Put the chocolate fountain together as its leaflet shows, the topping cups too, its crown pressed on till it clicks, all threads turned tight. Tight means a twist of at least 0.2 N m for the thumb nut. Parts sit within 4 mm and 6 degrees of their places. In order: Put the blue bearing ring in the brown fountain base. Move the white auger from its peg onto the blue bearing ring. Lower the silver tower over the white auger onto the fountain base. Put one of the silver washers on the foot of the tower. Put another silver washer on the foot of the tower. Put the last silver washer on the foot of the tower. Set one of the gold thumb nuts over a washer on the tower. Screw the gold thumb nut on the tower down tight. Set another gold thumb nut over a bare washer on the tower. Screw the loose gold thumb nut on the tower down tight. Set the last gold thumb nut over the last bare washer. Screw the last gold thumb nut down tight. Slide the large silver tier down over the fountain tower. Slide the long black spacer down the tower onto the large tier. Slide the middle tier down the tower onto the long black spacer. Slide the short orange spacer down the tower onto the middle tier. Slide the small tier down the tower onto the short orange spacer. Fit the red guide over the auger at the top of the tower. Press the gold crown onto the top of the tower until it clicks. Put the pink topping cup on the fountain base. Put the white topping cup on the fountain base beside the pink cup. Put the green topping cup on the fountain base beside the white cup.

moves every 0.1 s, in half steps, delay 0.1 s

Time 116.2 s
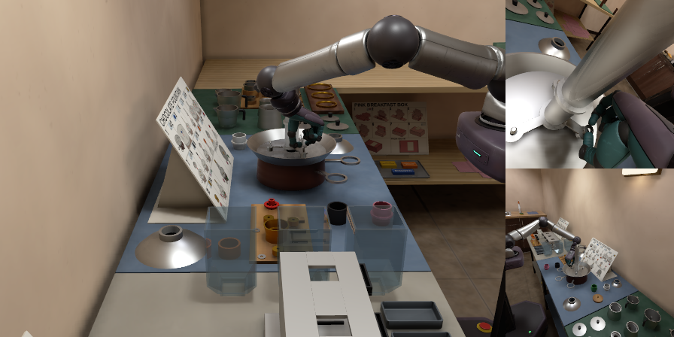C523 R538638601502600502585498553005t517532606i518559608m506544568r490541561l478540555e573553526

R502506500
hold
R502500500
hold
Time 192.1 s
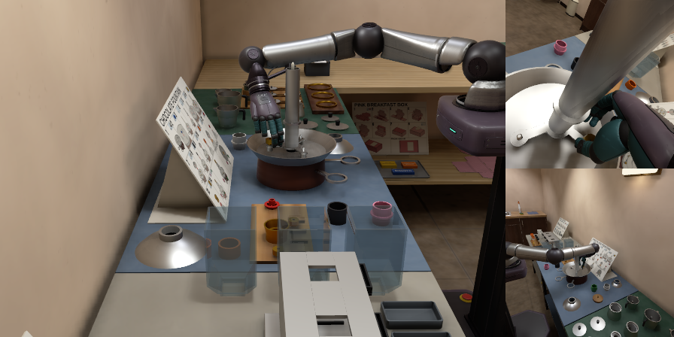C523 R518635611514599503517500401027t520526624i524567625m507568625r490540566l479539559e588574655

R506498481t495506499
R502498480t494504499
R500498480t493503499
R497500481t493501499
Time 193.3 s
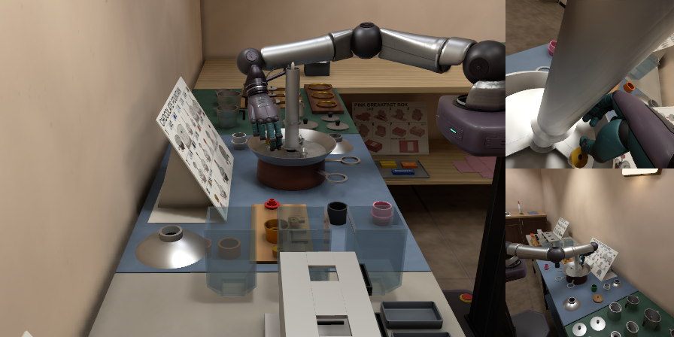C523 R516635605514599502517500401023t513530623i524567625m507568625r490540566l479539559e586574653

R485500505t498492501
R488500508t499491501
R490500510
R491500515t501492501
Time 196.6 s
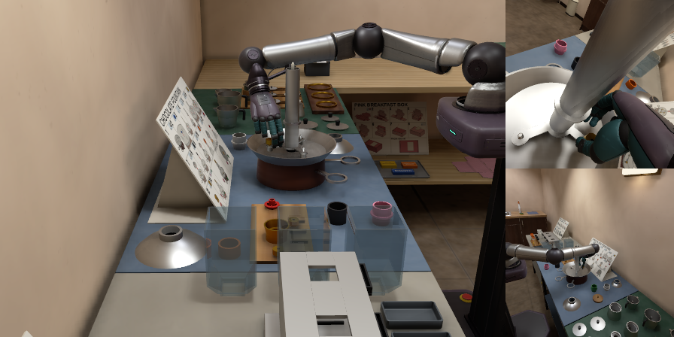C523 R518635612514599503517500401025t519528624i524567625m507568625r490540566l479539559e588575655

R505498483t494507498
R503498484t494502499
R501498484t494501500
R499498484t494499500
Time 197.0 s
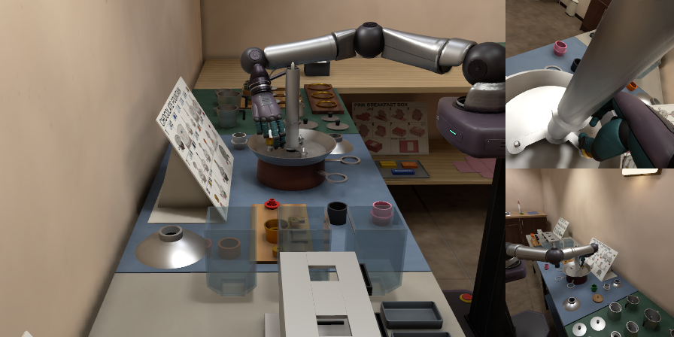C523 R519635610514599503517500401019t518534623i524567625m507568625r490540566l479539559e589574656

R499498486t494498500
R496498487t494497500
R496498487t494496500
R494498489t493495500
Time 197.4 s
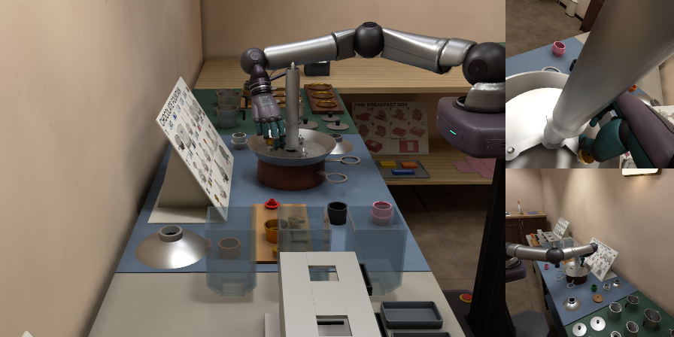C523 R519635607514599502517500401021t516531623i524567625m507568625r490540566l479539559e588574655

R492498488t493495501
R490498490t493495501
R489500492t493495501
R489500496t494494500
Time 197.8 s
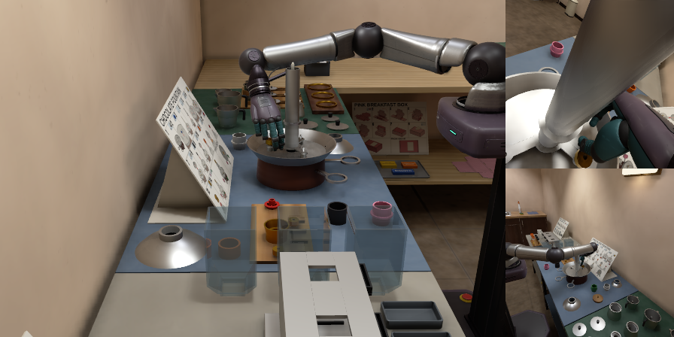C523 R518635606514599502517500401023t515530624i524567625m507568625r490540566l479539559e587574654

R490500500t496492500
R487500502
R487500502t496491501
R489500504t498491501
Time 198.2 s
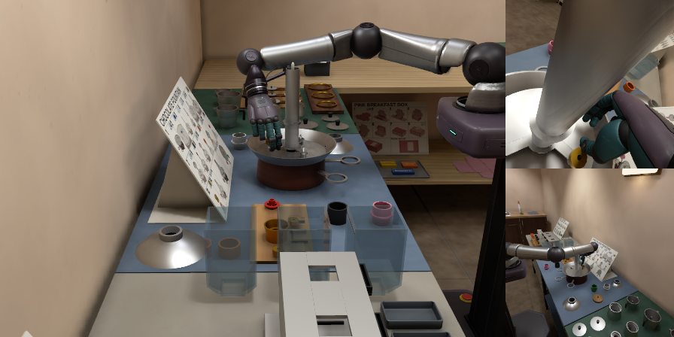C523 R516635605514599502517500401024t511529623i524567625m507568625r490540566l479539559e585574652

R491500506t500491502
R490500508
R490502510t501491502
R492502511t502491501
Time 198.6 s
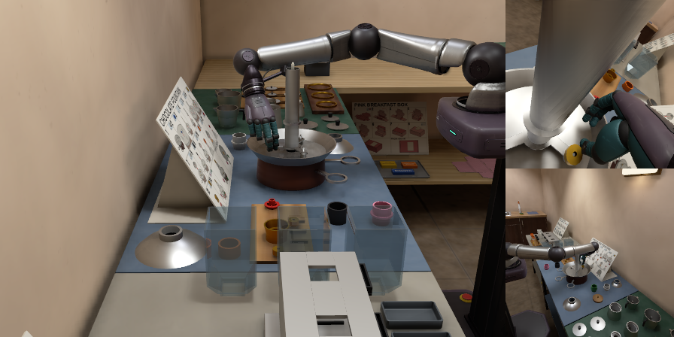C523 R514635605514599502517500401027t511526624i524567625m507568625r490540566l479539559e583575650

R495500513t503492501
R495500513t504493501
R497500516t504492501
R499500518t505492501
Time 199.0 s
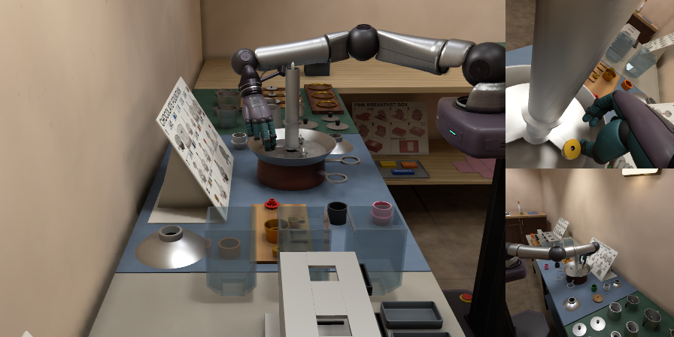C523 R513635606514599502517500402026t512526624i524567625m507568625r490540566l479539559e583575649

R501500518t505493501
R503500517t506494501
R503500517
R505500517t506493501
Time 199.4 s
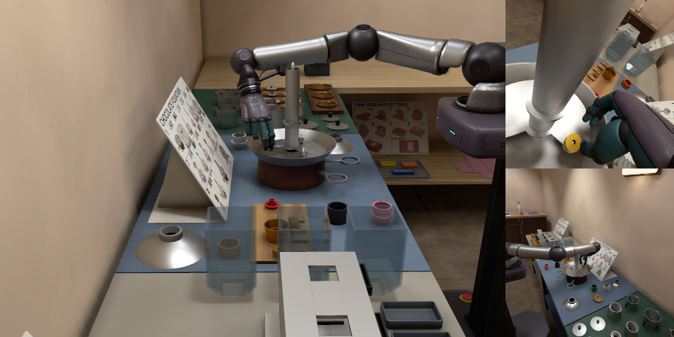C523 R512635608513599502518500402027t513525624i524567625m507568625r490540566l479539559e583575649

R507500518
R511500518t507492501
R513498517
R516498513t509497501
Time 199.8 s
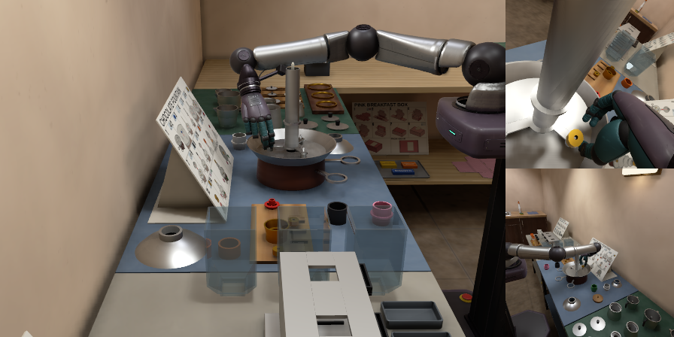C523 R512635610513599502517500402033t513520625i524567625m507568625r490540566l479539559e584575650

R515498509t507502500
R513500505t504505500
R511500504t501507500
R510498502t500508499e505506507
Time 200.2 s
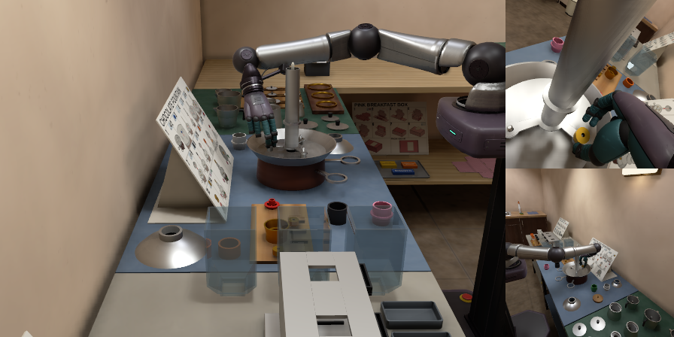C523 R514635612514599502517500401035t520518625i524567625m507568625r490540566l479539559e585575652

R508498501t499509499
Rt499509499
Rt499509498
Rt499510498
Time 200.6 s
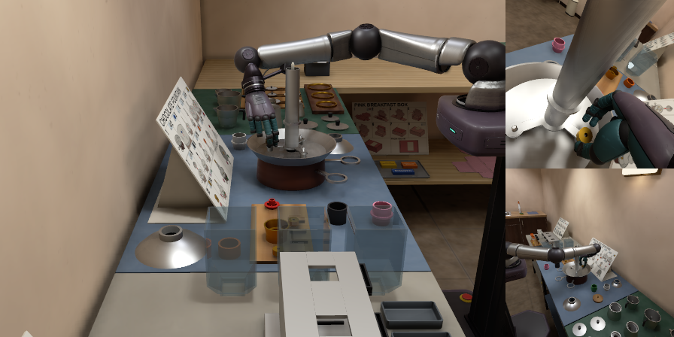C523 R515635613514599502517500401032t517521625i524567625m507568625r490540566l479539559e586575653

Rt499510498
Rt499507499m500499500
R501498504500492502500t499508499
R500496512499480508500t499509499
R502496513495454517500t499510498
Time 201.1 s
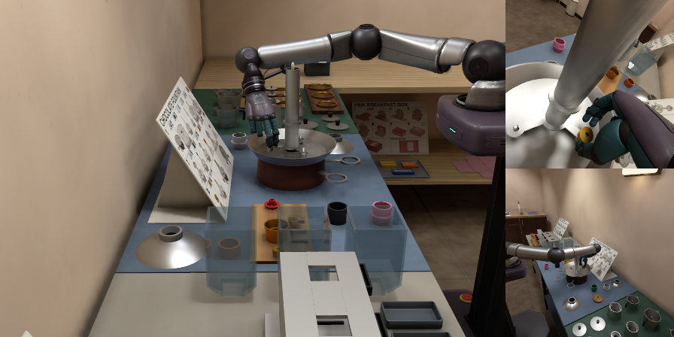C523 R515635613513599502518500402030t516522625i524567625m507567625r490540566l479539559e586575653

R504496509491432525500t498508498m500501500
R504498503492438523500
hold
Rt498503499
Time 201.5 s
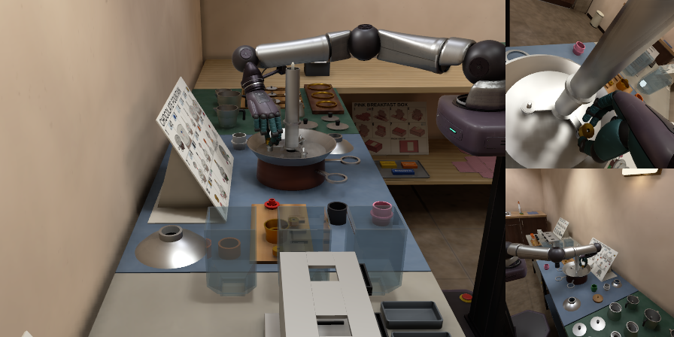C523 R515635615503600501544500410024t516529624i524567625m507567625r490540566l479539559e584575651

R502498498t499502500
hold
Rt499501500
Rt500499500i500495500m500495500
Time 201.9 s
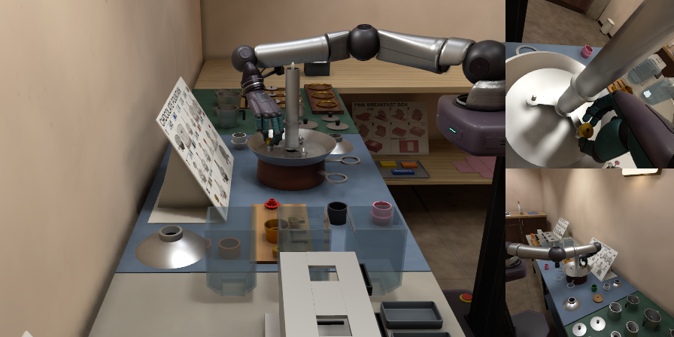C523 R515635615500600500551500414024t515529624i524567625m507568625r490540566l479539559e584575651

Rt500498500
Ri500495500m500495500
R502498498500502500500m500494500
Rt501506499i499497499m499497499
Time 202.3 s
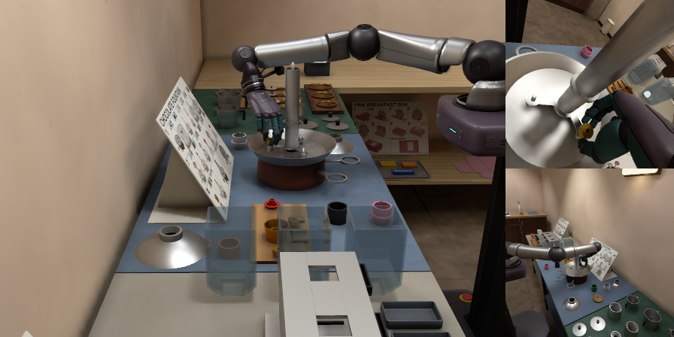C523 R515635614500600500551500414022t514527624i524563626m507563626r490540566l479539559e584575651

Rt502518495i498492497m499492496r500501498l500500498
R502498500500502500500t503528490i498487495m499488493r500500497
Rt504529489i498486495m499486493l501500497
R502498500500514500500t504529489i498485495m499486493r500500497
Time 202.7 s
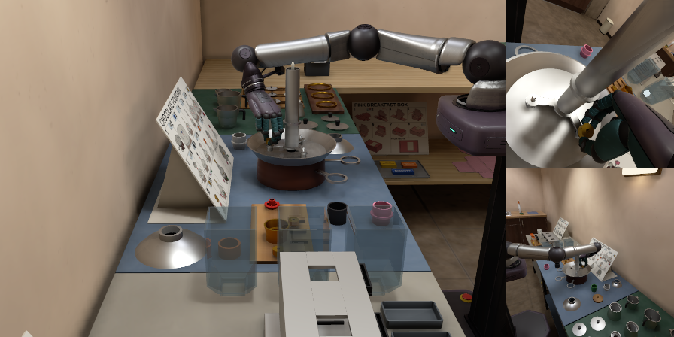C523 R515635615500600500550500413017t514530624i524562625m506562625r490540564l479539558e584575651

R502498498500534500500r500500497l501501497e523506527
R502498500500556500500
R502498500500570500500r500500497l500500498
R502498500500576500500l500500498
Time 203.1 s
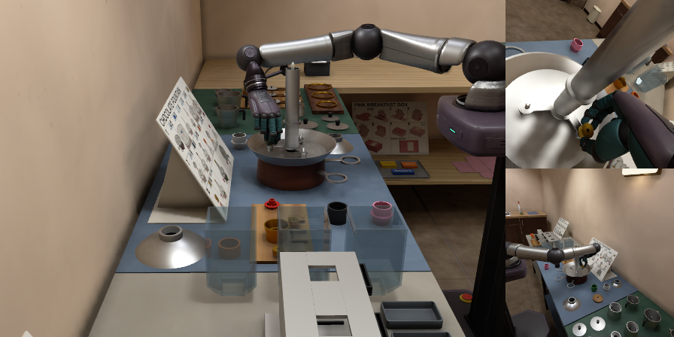C523 R515635615500600501528500404016t511531623i525561625m505561625r491540560l479540554e589575656

R502498498500578502500t507528489r500501497l500500498e565488555
R502498498500580502500
R502498498500580502500
R502498498498580502500t509528489i496485494m501486494r499501499l500501499e562472540
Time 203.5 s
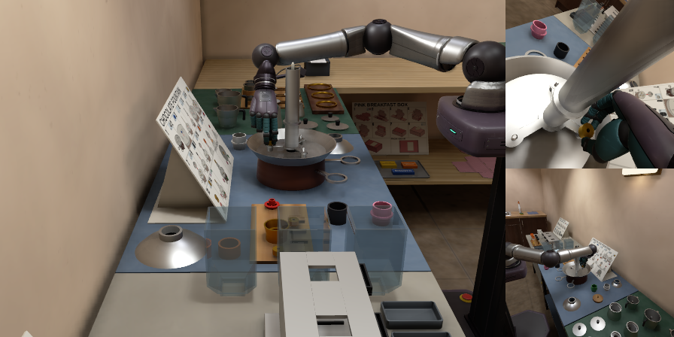C523 R515635615500600501486501401015t510531623i525561625m505561625r491541557l479540552e599572665

R502498500498580502500
R504498501500580502500t512528489r499501499
R504498501500580500500e543432512
R504498499500566500500t514528489r500501499l500501499
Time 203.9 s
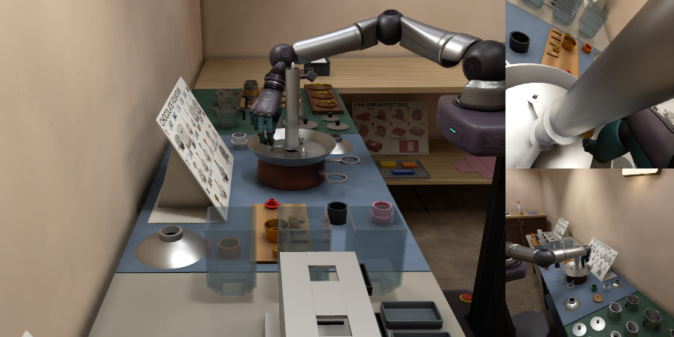C523 R515635615500600500445500416015t508531623i525560625m507562625r490542557l479541552e608564669

R504498499500544500500
Rt515528489r500501499
hold
hold
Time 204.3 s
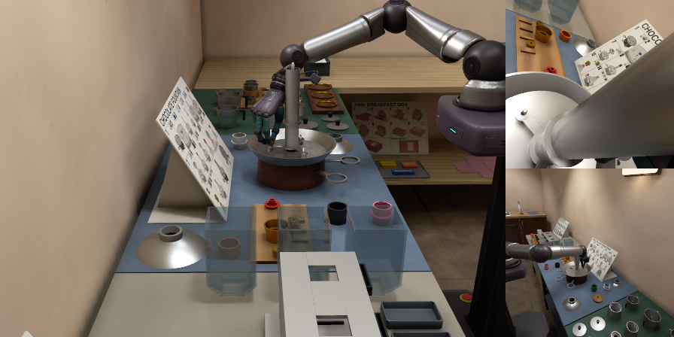C523 R515635614500600500431500428016t510531623i525559625m507563625r490543556l478542551e610559669

Rt514529488m498484492
R502498500500500500500t511522492i497489496m499488495
R502498500500494500500t504508499i499496499m500496499
R502498500500480500500t499499500i500501500m501501500
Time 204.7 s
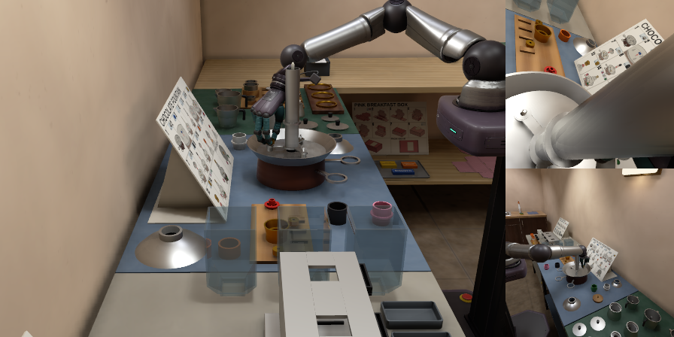C523 R515635614500600500431500427017t512530624i525560625m507563626r490543556l478542551e610559669

R502498500500442500500t499497500i500503500m500503500
R502500502500402500500t499496500i500504500m500504500e448592486
R500500500500370500500t499496500
R500500498498356500500t500498500
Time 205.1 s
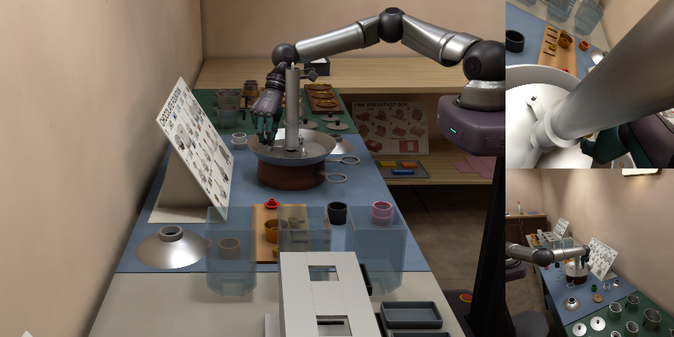C523 R515635615500600501458501409024t511527624i525565625m507567626r490543556l478542551e607566669

R503498496498350500500i500500499e375546407
R503496496498356500500
R503496494498394498500i500499499
R503496496498438498500
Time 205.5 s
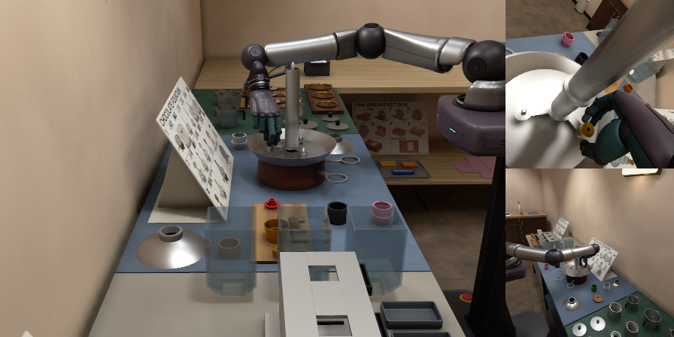C523 R515635615499600500541500409026t511526624i525565624m507568626r490543556l478542551e587576654

R503496496500474498500t501500500i499501500r500499502l500499501
Rt503500501i499502501r500498506l501498505
R502498498r500499505l500499504
Rt503501501r500499503l501498504
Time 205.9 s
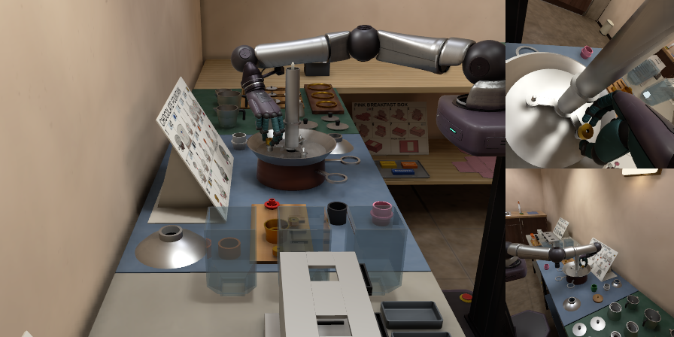C523 R515635615500600500551500414027t513525624i524567625m507568626r490541560l478540555e584575651

Rt502506500i499496500m499494499r500499506l501499505
Rt502507499
R500500500502502500500i500495500m499494499l500500503
Rt501501500i500496500m500499500
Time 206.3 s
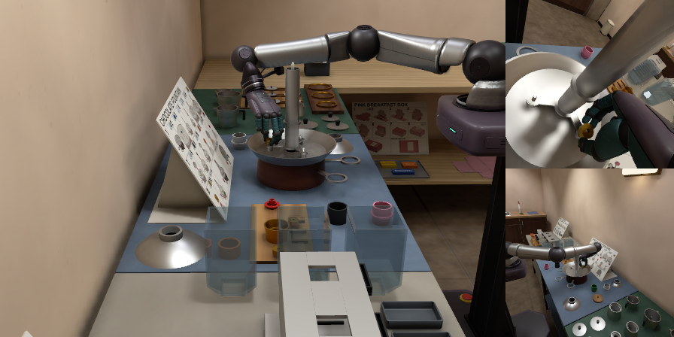C523 R515635615500600500551500414020t515529625i524563625m506563625r490540566l479539559e584575651

Rt501507498i500498499m500497499
R502498498500502500500t502521493i498491497m500491496r500500498l500501498
Rt504533486i497485494m499485493r500500497l501500497
R502498498t504535484i497483493m499483492l501501497
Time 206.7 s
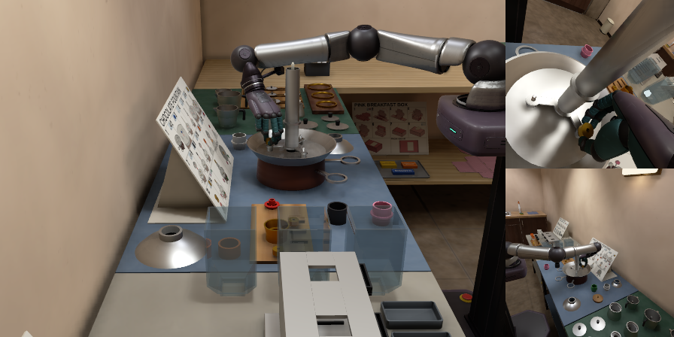C523 R515635615500600501550500413017t515531624i524563625m506562625r490540565l479539558e584575651

R502498498500502500500r500500497l501501497
Rr500500497
Rl500500498
R502498498500502500500r500500497l500500498
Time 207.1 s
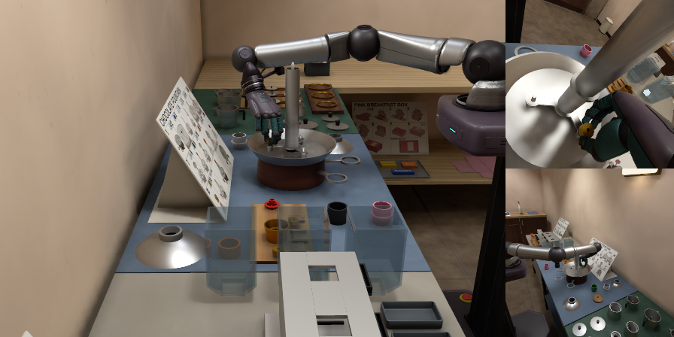C523 R515635615500600500549500413016t515531624i524562625m506562625r490540561l479540555e584575651

R502498498500508502500
R502498498500520502500r500501497l500501498
R502498498500532502500e523502527
R502498498500542500500
R502498498500548500500r500501498l500501498
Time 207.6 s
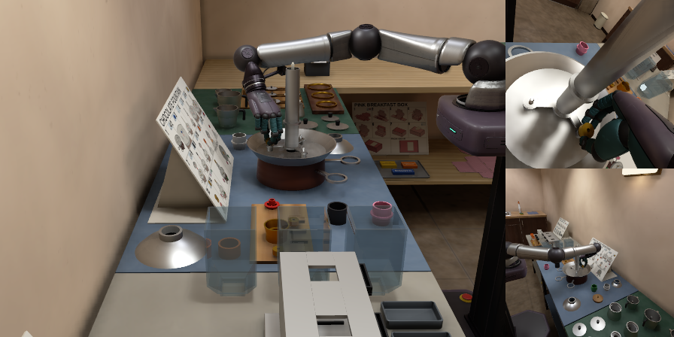C523 R515635615500600500542500409016t513531624i524562625m506562625r490541558l479541553e586575653

R500496498500550500500e542502538
R500496498500544500500
Rt510534485m499482491r499502499
hold
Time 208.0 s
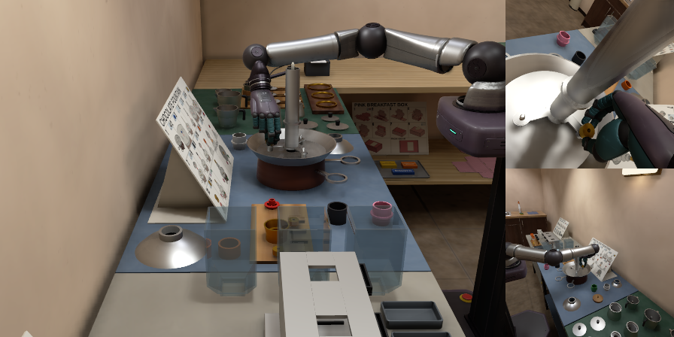C523 R515635615501600501516500401016t509532623i524561624m506564625r490541556l478542551e593575660

Rt513534485m500481491
hold
hold
Rt513534484i496484494
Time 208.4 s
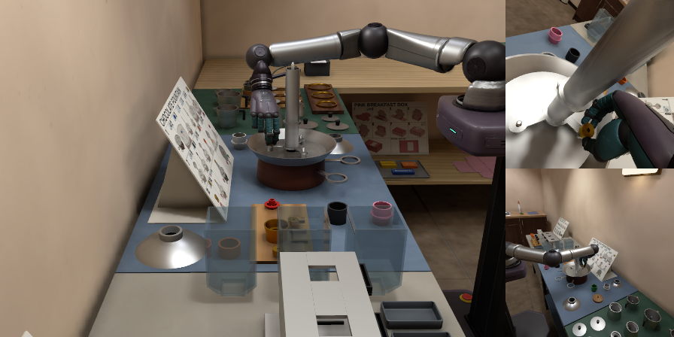C523 R515635615501600500512500401016t510532623i525561624m507563625r490543556l478542551e593575660

R502498498
R504498499500510500500
R506498499500524500500t513534484m497483492
R506498499500538500500
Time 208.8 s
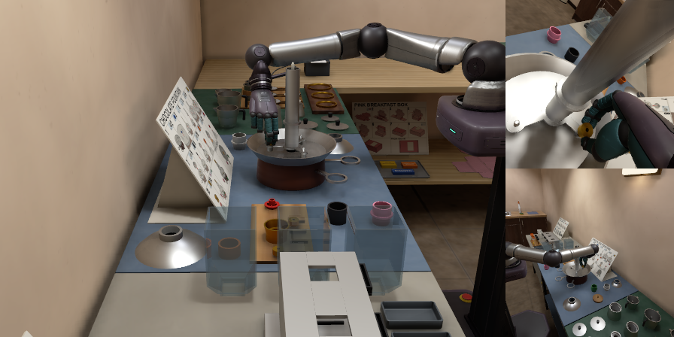C523 R514635615500600500510500400016t511531624i524562625m508562625r490543556l478542551e594575661

R506498499500546500500
R504498499500550500500
R504498499500552500500t516534484i497482493m500485493
R504498499500544500500
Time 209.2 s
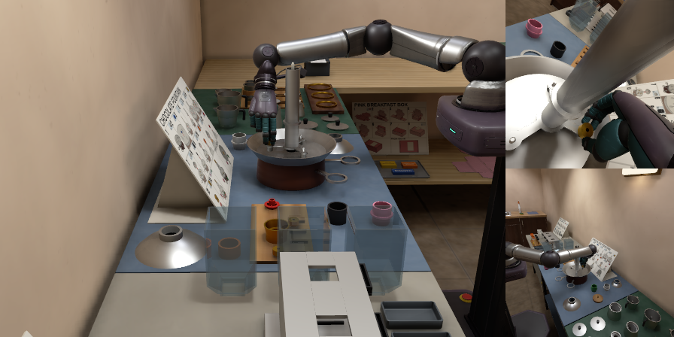C523 R514635615500600500490500401015t509532623i524562625m505561624r490543556l478542551e598573664

hold
hold
R506498499500506500500t518535483m499485492
hold
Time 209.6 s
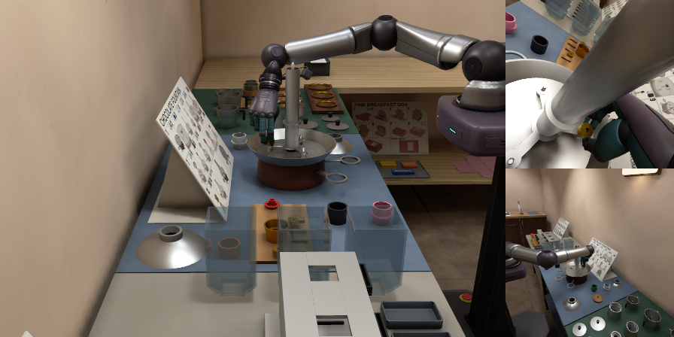C523 R514635615500600500472500404014t509532623i525562625m506560624r490543556l478542551e603571667

Rt519534483i495481492
Rt514526490i496485495m500489495
Rt506509498i499495499m500496499
R507496497502502500500t500499500i501501500m500501500
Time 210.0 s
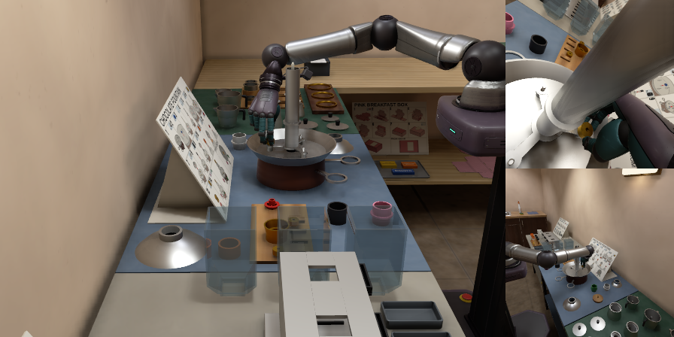C523 R514635615500600500471500404014t509532623i525563625m505560624r490543556l478542551e603571667

Rt500497500i501503500m500503500
Rt501495500i500505500m500505500
Rt505490500i499510500m501510500r500498504l500498504
Rt507491501i499506500m501511500r500499504l500499503
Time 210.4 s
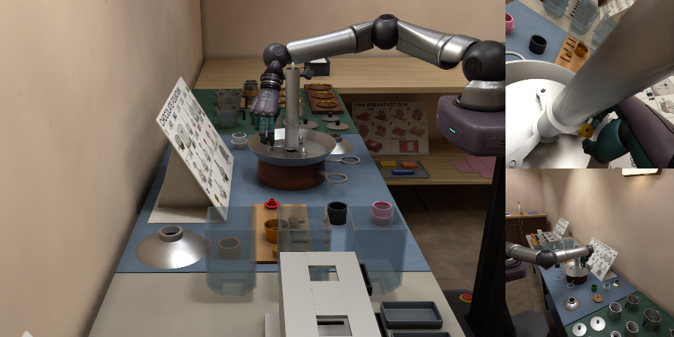C523 R515635615500600500470500405021t508528623i526565625m505564625r490543556l478542551e603570667

Rt505495501i499503500m501505500r500498507l501498506
R500498500t503500501i499500500l500500503
R500486498r500500504l500500503
R496474499r500500502l500500502e496496497
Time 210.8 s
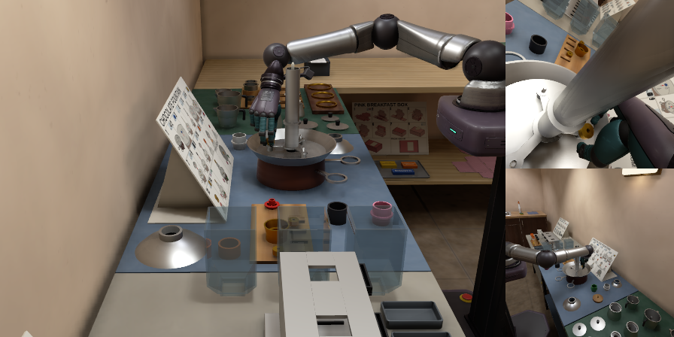C523 R515635615500600500470500405036t514521624i524571625m506572625r490541563l478540556e603570667

R486460499r500500502
R476452499
R470454498r500500502l501500501
R470460498
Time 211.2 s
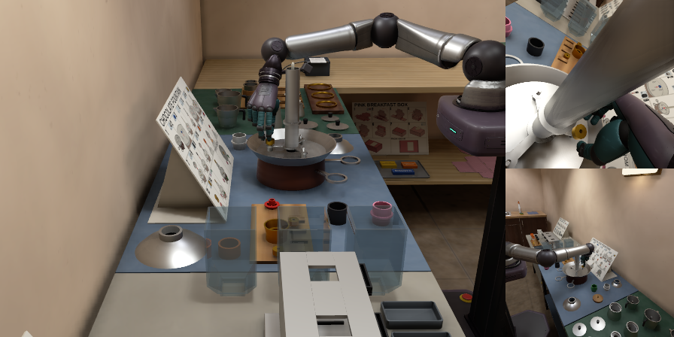C523 R512629615500600500470500405035t515522625i524571625m506572625r490541565l478540558e601568665

R478474498
Rl500499501
hold
hold
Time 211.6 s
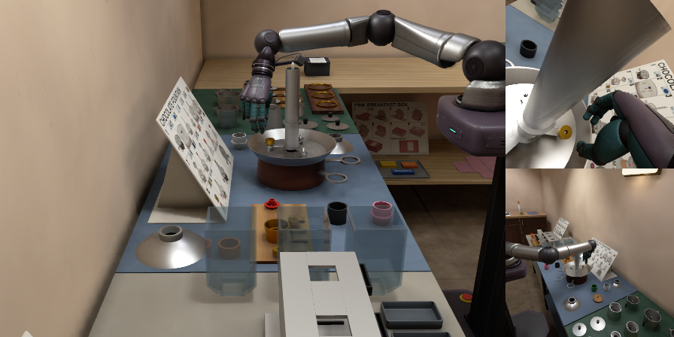C523 R509625615500600500470500405035t515522625i524571625m506572625r490541566l479539559e599567663

hold
R501480494t500493500i500507500m500507501
R500458488500502500500
R496426465500504500500m500505500
R495408440500508500500e488450479
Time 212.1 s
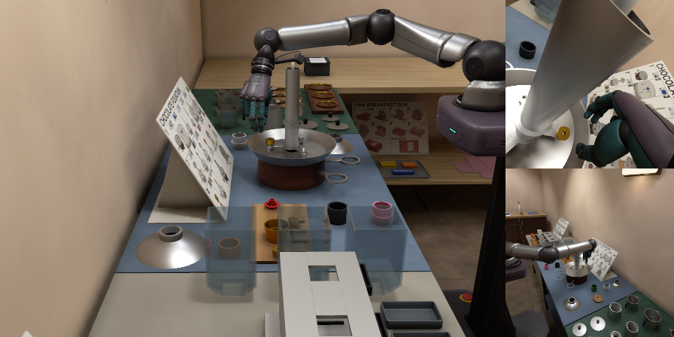C523 R508622614500600500470500405046t515516625i524577625m506578626r490541566l478539560e598564663

R495406407500512500500e483446472
R499418384500514500500
R505444367500516500500
R509468357500516500500
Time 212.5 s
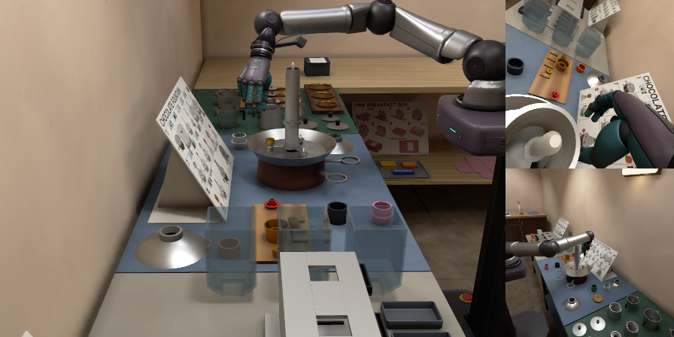C523 R507609602500600501465501406048t515515625i524578625m506578625r490541566l478539560e597557659

R514492352500518500500e472458456
R516512352500516502500
R518528353500516502500
R519538355498514502500
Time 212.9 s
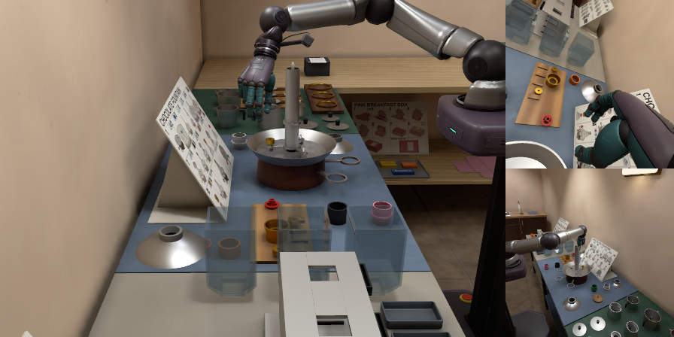C523 R509607577501600501455501410048t515515625i524578625m506578625r490541566l478539560e591548650

R519546357498514502500
R518552359498512502500e451480424
R518558363500512502500e449484415
R517564365500512500500
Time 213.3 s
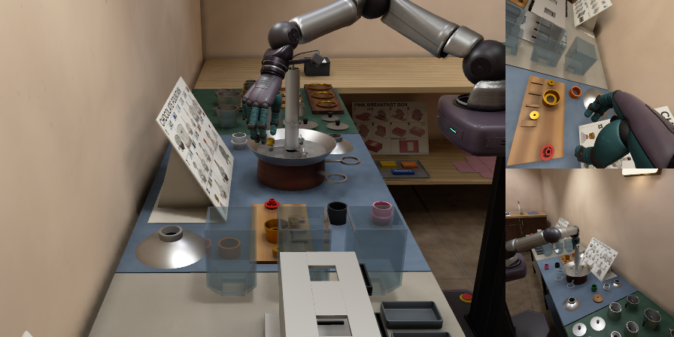C523 R512614554500600500449500414048t515515625i524578625m506578625r490541566l478539560e583544638

R517566367500510500500
R517568367500510502500
R515572368500510502500e453500381
R514574370500508502500
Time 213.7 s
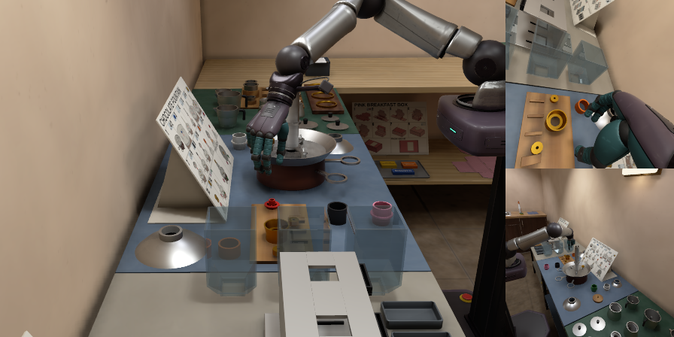C523 R514625533501600501444501417048t515515625i524578625m506578625r490541566l478539560e576542621

R511580376500508502500
R512582384500506502500
R507580408500506502500
R506574434
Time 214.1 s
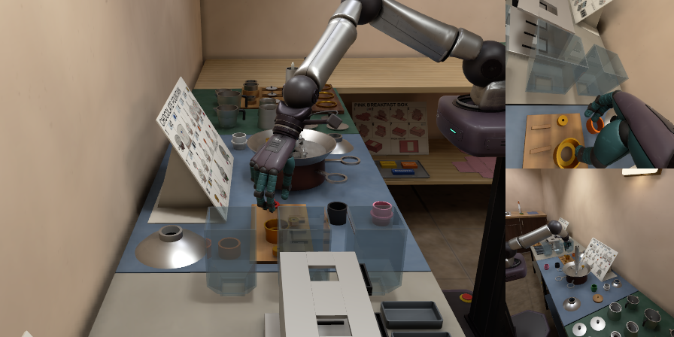C523 R516636515501600501441501419048t515515625i524578625m506578625r490541566l478539560e571544606

R505568464
R503558484
R503540496
hold
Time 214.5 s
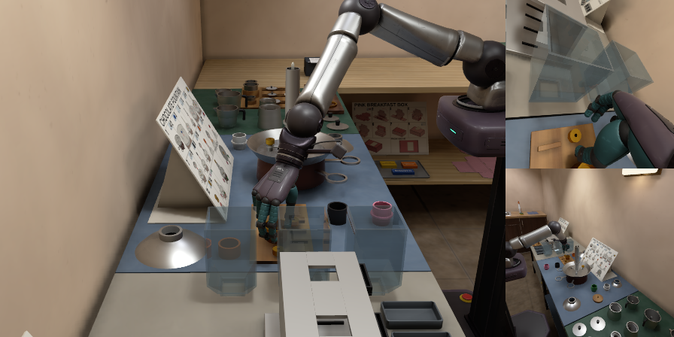C523 R516648506500600501439501420048t515515625i524578625m506578625r490541566l478539560e568549595

R502506502
hold
hold
hold
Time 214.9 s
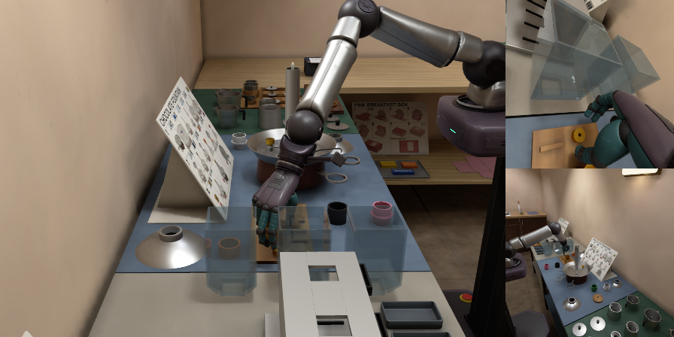C523 R516651506500600501439500420048t515515625i524578625m506578625r490541566l478539560e568550594

hold
hold
R501498504
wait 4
R504506501
R504514503e494516501
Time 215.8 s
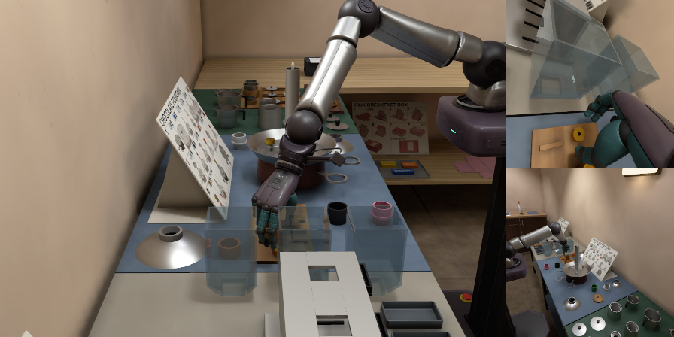C523 R516651507500600501439500420048t515515625i524578625m506578625r490541566l478539560e568550594

R504524503e493520497
R502530502
R502532502
R502530500
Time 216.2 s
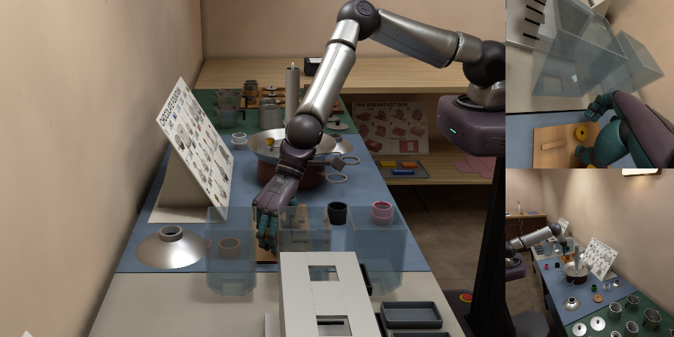C523 R516654507500600501439501420048t515515625i524578625m506578625r490541566l478539560e567552594

R502522500
R502514502
hold
hold
